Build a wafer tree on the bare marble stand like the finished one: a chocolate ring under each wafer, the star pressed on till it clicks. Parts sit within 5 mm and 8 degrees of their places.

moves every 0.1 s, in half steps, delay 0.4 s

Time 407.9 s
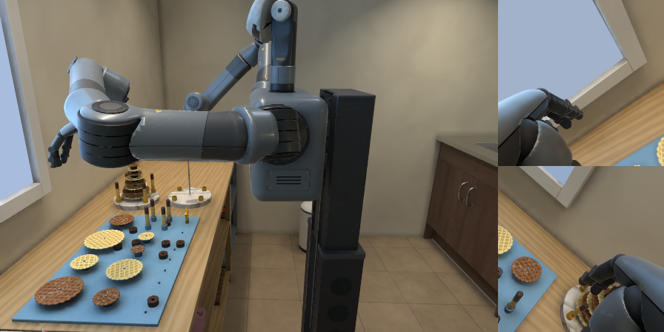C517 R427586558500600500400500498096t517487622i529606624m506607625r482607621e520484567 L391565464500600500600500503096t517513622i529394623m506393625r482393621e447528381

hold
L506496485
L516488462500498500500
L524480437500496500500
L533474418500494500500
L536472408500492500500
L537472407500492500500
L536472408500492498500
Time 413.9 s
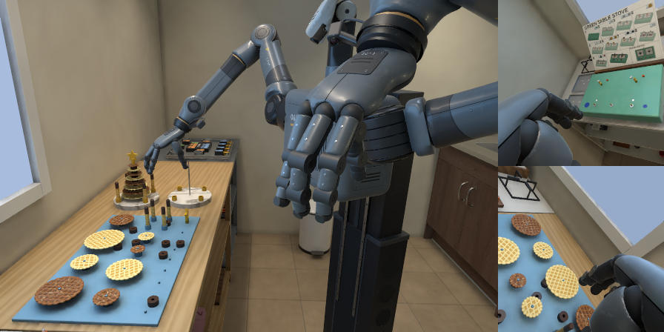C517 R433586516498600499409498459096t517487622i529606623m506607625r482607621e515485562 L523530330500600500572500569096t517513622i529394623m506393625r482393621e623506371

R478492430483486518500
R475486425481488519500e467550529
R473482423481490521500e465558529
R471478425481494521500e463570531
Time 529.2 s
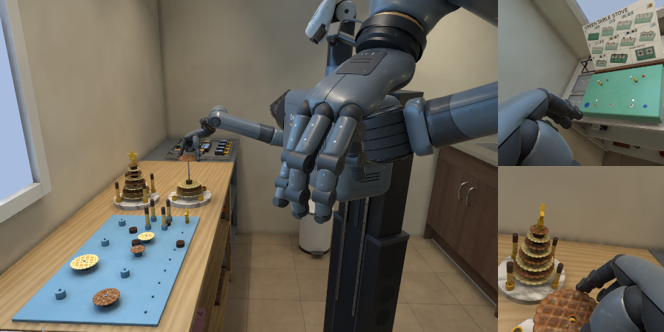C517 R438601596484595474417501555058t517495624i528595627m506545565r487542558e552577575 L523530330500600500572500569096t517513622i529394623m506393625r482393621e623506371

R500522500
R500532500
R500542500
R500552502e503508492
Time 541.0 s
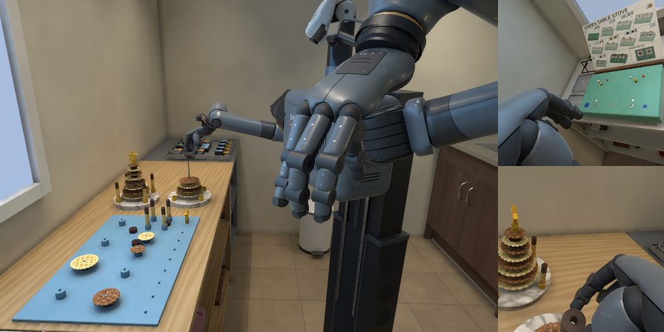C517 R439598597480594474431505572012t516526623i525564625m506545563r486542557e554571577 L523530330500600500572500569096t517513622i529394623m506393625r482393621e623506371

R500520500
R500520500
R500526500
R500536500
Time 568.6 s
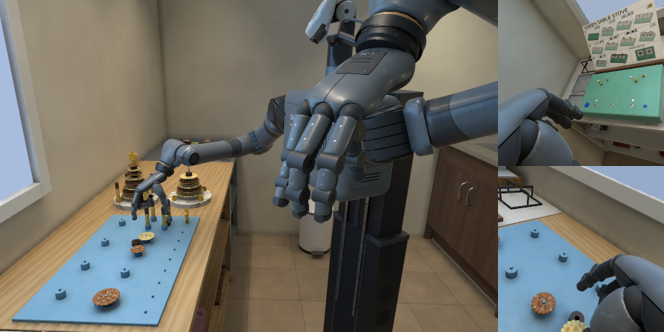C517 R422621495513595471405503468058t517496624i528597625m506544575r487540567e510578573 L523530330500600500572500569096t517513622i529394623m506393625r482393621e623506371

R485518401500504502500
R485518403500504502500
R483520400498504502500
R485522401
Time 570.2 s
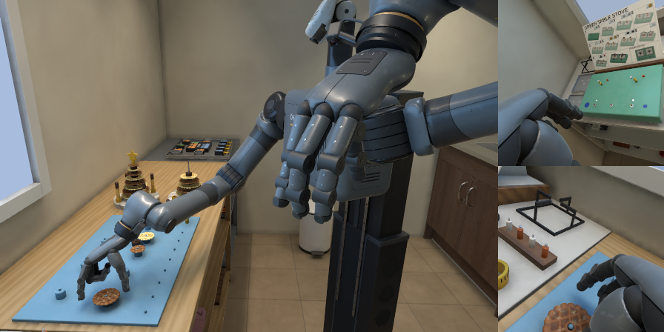C517 R413638426509595470403501476058t517496624i528597625m506544575r487540567e486597519 L523530330500600500572500569096t517513622i529394623m506393625r482393621e623506371

R502514502t500511500i499488500
R500510500t500511500i499488500
Rt500510500i500495500
R500502500t500504500i500495500
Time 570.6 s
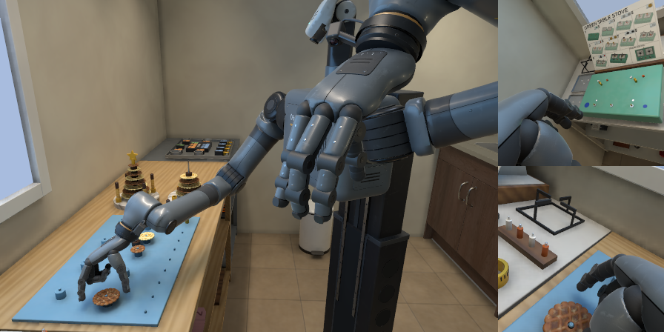C517 R414639426509595470403502476054t517498624i528593625m506544575r487540567e487597519 L523530330500600500572500569096t517513622i529394623m506393625r482393621e623506371

Rt500501500i500497500
Rt500504500i499493500m500500497r500500497
R500500500
Rt501506500m500500497r500500497
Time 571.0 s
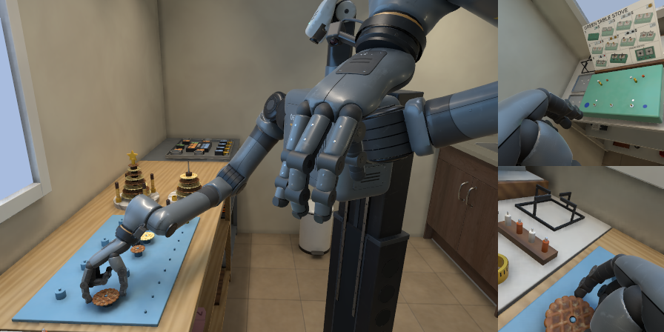C517 R414641426509595470403502477040t517507624i527583625m506544575r487540567e487598519 L523530330500600500572500569096t517513622i529394623m506393625r482393621e623506371

Rt501507500i500494500m500500497r500500497
Rm500500497r500500497
Rm500500497r500500497
hold
Rm500500497r500501498
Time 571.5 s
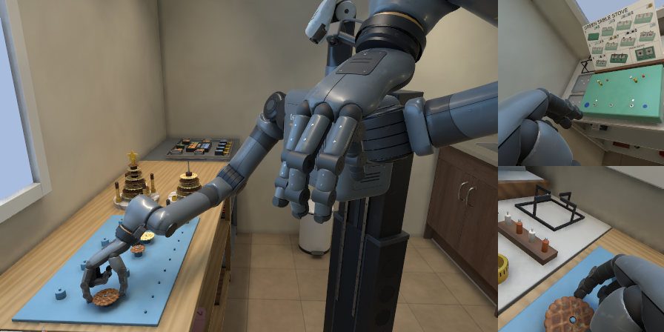C517 R413641426509595470403502477039t517508624i527582625m506544572r487540563e487598519 L523530330500600500572500569096t517513622i529394623m506393625r482393621e623506371

R500496500
R500492500
R500486500m500500498r500501499
R501482506
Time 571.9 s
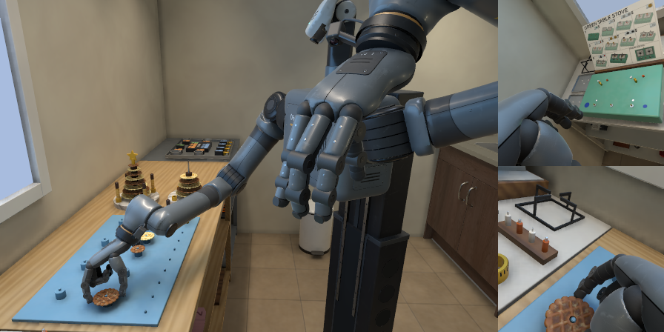C517 R414641426509595470403502477038t517508624i527581625m506544568r487541560e487598519 L523530330500600500572500569096t517513622i529394623m506393625r482393621e623506371

R503474531e499496534
R509466560
R512466583
R513470597
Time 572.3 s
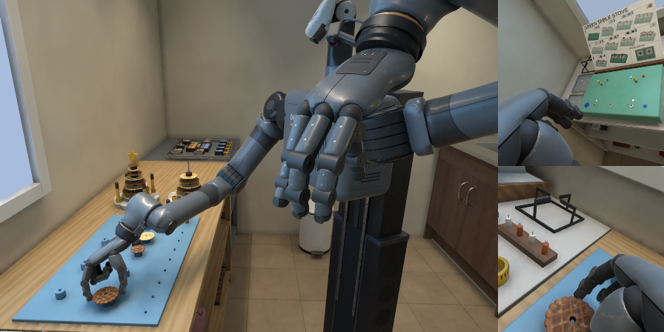C517 R414638426509595470403502477038t517508624i527581625m506544565r487542559e487597519 L523530330500600500572500569096t517513622i529394623m506393625r482393621e623506371

R513472601
R513476599
R515478599502500500500
R515478599e536470580
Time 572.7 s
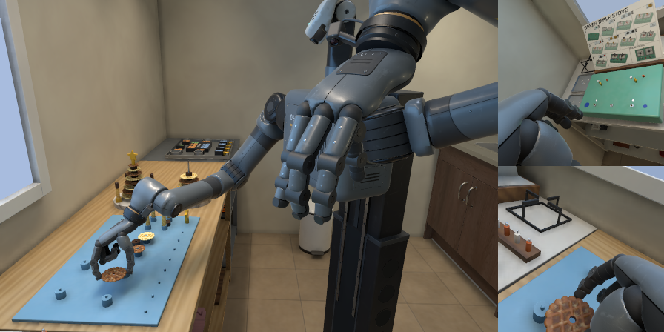C517 R415631443509595470403502477038t517508624i527581625m506544565r487542558e490597534 L523530330500600500572500569096t517513622i529394623m506393625r482393621e623507371

R513476601
R513476601500498500500
R515478599
R515478599
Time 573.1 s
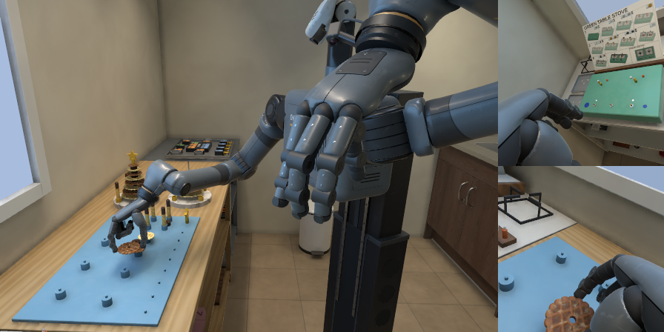C517 R418626465508595470403501477038t517508624i527581625m506544565r487542558e498592552 L523530330500600500572500569096t517513622i529394623m506393625r482393621e623507371

R513476599
R513476599
R513478599
R513478599
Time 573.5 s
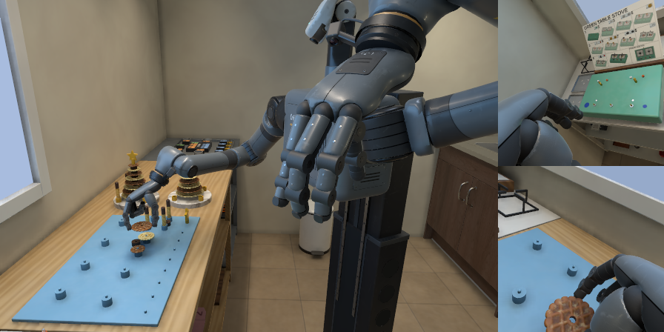C517 R421620488509595470403501476038t517508624i527581625m506544565r487542558e508583568 L523530330500600500572500569096t517513622i529394623m506393625r482393621e623506371

R513478601
R513478601502500500500
R515478599
R515476599
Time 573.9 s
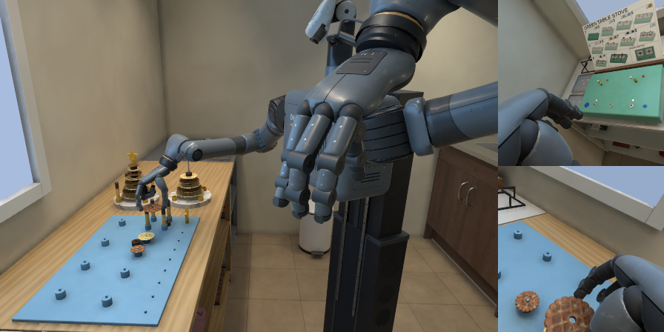C517 R423615510509595470403501476038t517508624i527581625m506544565r487542558e520573579 L523530330500600500572500569096t517513622i529394623m506393625r482393621e623506371

R513478601
R513478601
R513478601
R513478601
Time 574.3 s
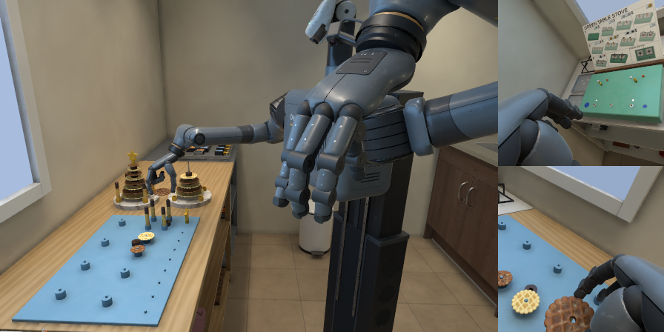C517 R426610533508595470403501476038t517508624i527581625m506544565r487542558e530567583 L523530330500600500572500569096t517513622i529394623m506393625r482393621e623506371

R513478599
R513478599
R513478601502500500500
R513476601
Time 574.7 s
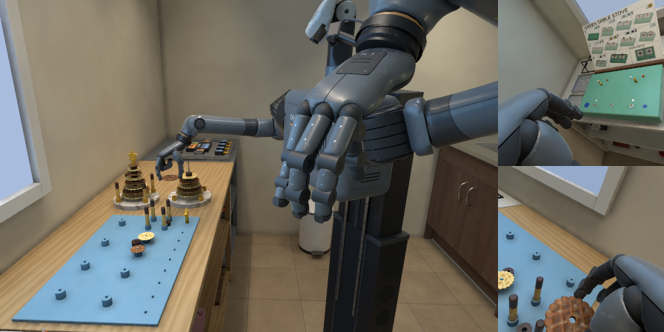C517 R428605555508595470403501476038t517508624i527581625m506544565r487542558e536565584 L523530330500600500572500569096t517513622i529394623m506393625r482393621e623506371

R515478601
R515482599
R513488599e478480509
R512494595
